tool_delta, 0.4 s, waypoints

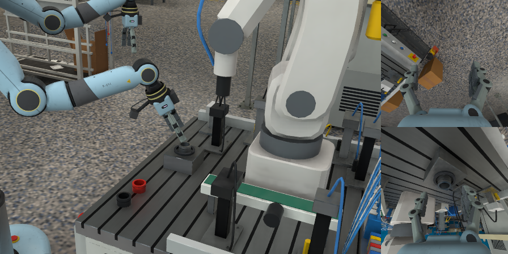R -6 545 1138, 46 88 12, -24 -1 97, 74. L -230 419 1658, 0 100 0, -37 0 93, 104. Camera 661, 2 42 91, 100 -5 0

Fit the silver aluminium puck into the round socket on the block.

R525501430500506501530 L500500500500500500500
